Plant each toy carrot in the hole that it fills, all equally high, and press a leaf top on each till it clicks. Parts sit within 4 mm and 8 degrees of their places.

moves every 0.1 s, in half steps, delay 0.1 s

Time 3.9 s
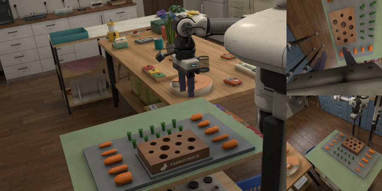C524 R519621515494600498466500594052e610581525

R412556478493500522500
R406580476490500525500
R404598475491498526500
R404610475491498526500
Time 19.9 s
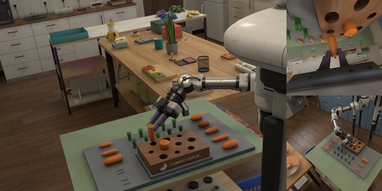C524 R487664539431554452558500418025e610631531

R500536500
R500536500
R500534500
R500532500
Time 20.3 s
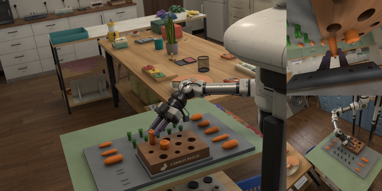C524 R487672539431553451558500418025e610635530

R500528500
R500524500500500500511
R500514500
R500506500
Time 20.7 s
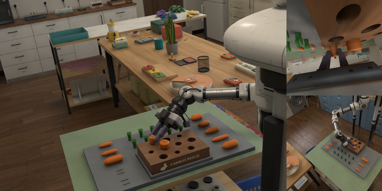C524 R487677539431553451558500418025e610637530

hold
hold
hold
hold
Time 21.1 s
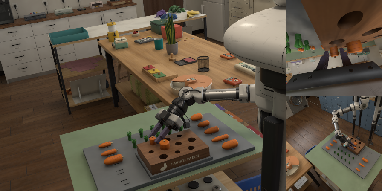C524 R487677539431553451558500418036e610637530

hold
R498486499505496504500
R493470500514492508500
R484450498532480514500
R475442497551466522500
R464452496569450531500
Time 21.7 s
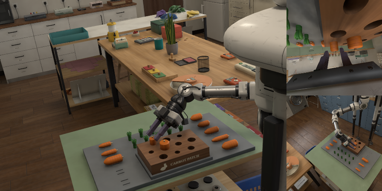C524 R485670538432556453564516425036e608633532

R456472495580440536500e461500513
R452488495586432538500
R452496495589428538505
R452498495590424536500
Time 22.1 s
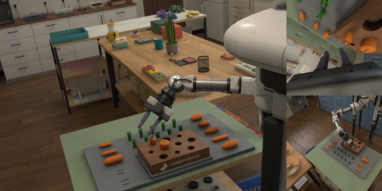C524 R476665537436565459576562480036e599633535

R452500495588422532509
R452500495586420531500
R450500493584418527503
R452502495583414526500
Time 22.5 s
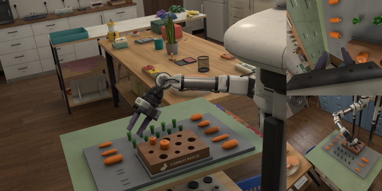C524 R466665536441574468549565558046e588631537

R452502495581412522500
R454516496575416520500
R458530497568422515500
R468546496552438511500
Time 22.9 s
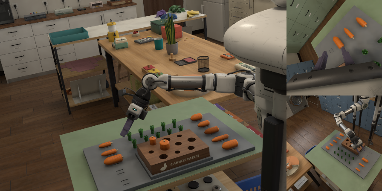C524 R457667535446581477494524597046e577628538

R478548496537454507500
R488538499521474505500
R496522499510488503500
hold
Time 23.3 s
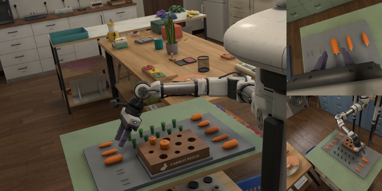C524 R453675535448584481466500594046e573630537

hold
hold
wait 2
R496512499
R491526496
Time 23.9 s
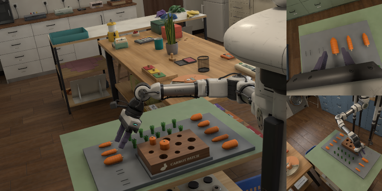C524 R452677535448584481466500594046e573631537

R488544493
R488552493
R491554496
R496546499
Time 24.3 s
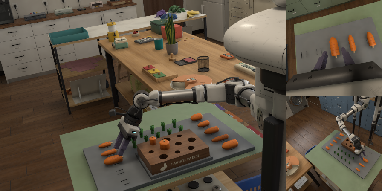C524 R450686534449584481465500594046e571635536

R500534500
R500520500500500500481
R500510500
hold
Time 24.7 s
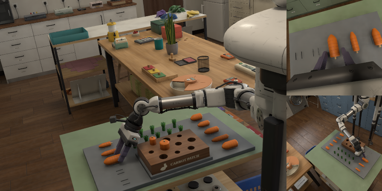C524 R450691534449584481465500594046e570638536

hold
R500500500
R500500500500500500492
hold
hold
R500500500500500500504
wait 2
R500486500
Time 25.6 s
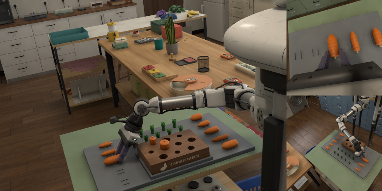C524 R450691534449584481465500594031e570638536

R500466500
R503430502498504499500
R509404501494508498500
R523388502484522498500
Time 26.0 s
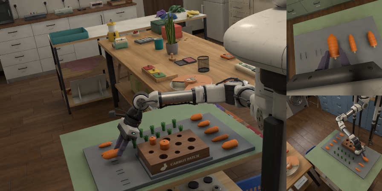C524 R451679534449584481468502595031e571632537

R538390503472538497500
R558412505459558495500
R575442505446572493500
R588472505435584490500
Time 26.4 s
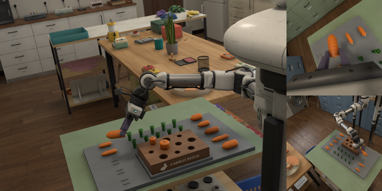C524 R461661535444580480504527596031e584625538

R594490507427588489500e609528480
R597500506422588488500
R597502506421588487500
R597502506417586484500
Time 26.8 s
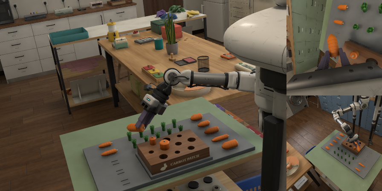C524 R481660536436573477556565551031e606630533

R597500506416584483500
R596500508413582484500
R597502506413578484500
R597502506411576482500
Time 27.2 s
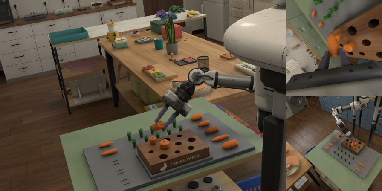C524 R500660537429565474570565471031e627633522

R596500508410572481500
R589502508414566482500
R581504507420558484500
R562510506438544487500e542502456
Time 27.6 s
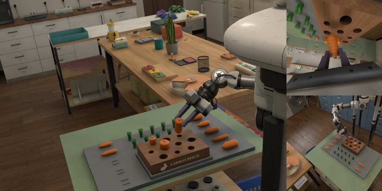C524 R518660538423557472548523415031e642632509

R546516504454530491500
R526516502474518496500
R512510501487508498500
R502504501497502498500
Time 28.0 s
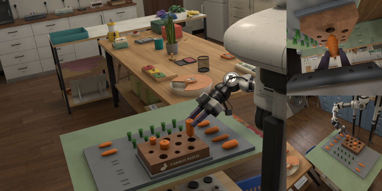C524 R525663539421554471534500406031e646633504

hold
R500500500
hold
hold
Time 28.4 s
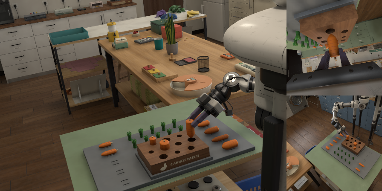C524 R525663539421555471534500406031e646633505

hold
R500504500
R500512500
R503524500500500503500
R503532500
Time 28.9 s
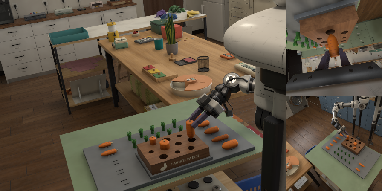C524 R525665539421554471534500406031e646634504

R503536500
R500536500
R500536500
R500532500
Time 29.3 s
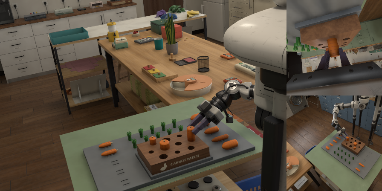C524 R525673539421554471534501406031e646638503

R500528500
R500522500500500500511
R500514500
R500508500
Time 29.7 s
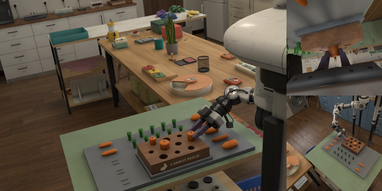C524 R525677539421554471534501406031e645640503

hold
hold
hold
hold
hold
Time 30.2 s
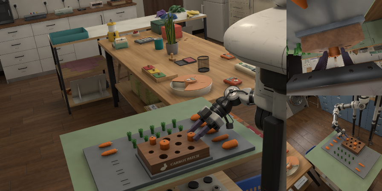C524 R525678539421554471534501406042e645640503

hold
R500486500
R498470499503500500500
R493452500507496500500
R482444501515490503500e490486517
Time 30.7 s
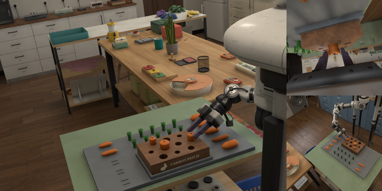C524 R525672539421554472535503406042e646637504

R464452506531478508500e476496530
R445470507549464514497
R427486511567452517500
R413494514579444521500
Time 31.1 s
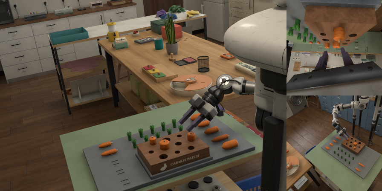C524 R515665541423557472553533422042e638638511

R403500514586436521500
R401502514588432522497
R398500515588430522500
R399500516588428522500
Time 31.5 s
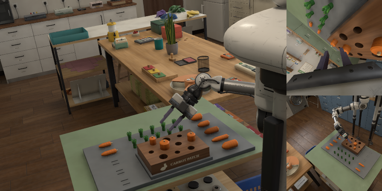C524 R495665543427563473568572485036e621639524

R399500516586426521500
R399500516585424520500
R398500515583422519500
R399500516582422520500
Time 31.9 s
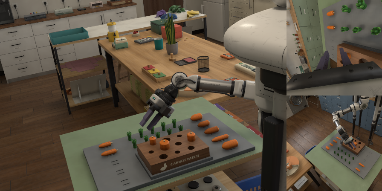C524 R475665546432569474545566560036e600638533

R399500516580420519500
R401504517576420518500
R409522513570426516500
R421542514561436515500
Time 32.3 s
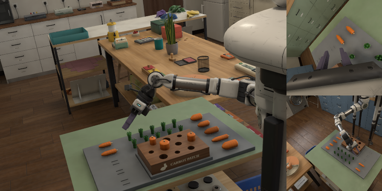C524 R455667549437574476494526596036e578635537

R442552512546450511500
R459552509532464506500
R479540505518482503500
R492524501507492500500
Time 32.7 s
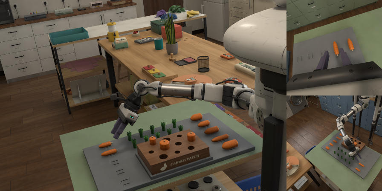C524 R446677550440577478466501594036e567637536

hold
hold
hold
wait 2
R494512498
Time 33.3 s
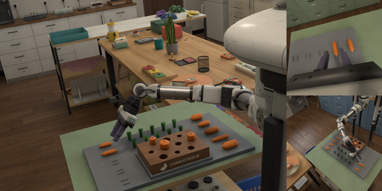C524 R446678551440577478466500594036e567638535

R490526497
R485544494
R486552495502500501500
R491554496
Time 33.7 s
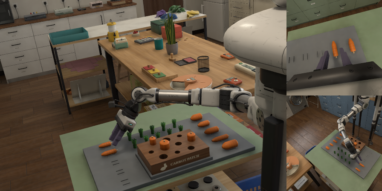C524 R443685550440577478466500594036e565641534

R497546498
R500532500
R500520500500500500479
R499510502
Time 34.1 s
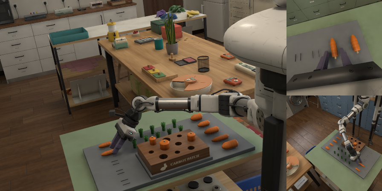C524 R443693550440577478466500594036e564644533

hold
R500502500
hold
hold
R500500500500500500493
R500500500500500500504
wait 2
R500484500
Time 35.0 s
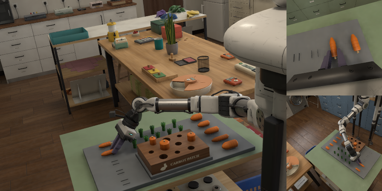C524 R443693550440577478466500594019e564645533

R501464498
R503432500497502500500
R507406500493508500500
R522392501482520494500
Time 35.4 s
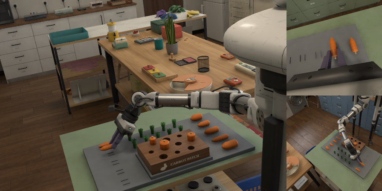C524 R443681550439576478468502595019e565639535

R537394500470536490500
R557416500455554487500
R573444499442568485500
R584474500431578482500
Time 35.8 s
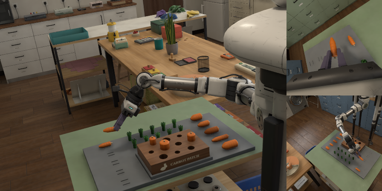C524 R454664549438575478502530595019e577632537

R590492499424584479500
R591500497420586477500e594514487
R593502498420586477500
R593502498420584477500
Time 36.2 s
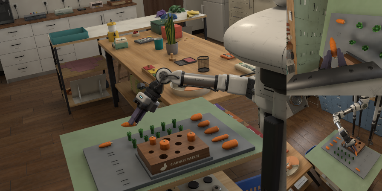C524 R472662549434572477555567550019e596633535

R593502498418582477500
R592500500418582477500
R592502500416582476500
R592500500417580474500
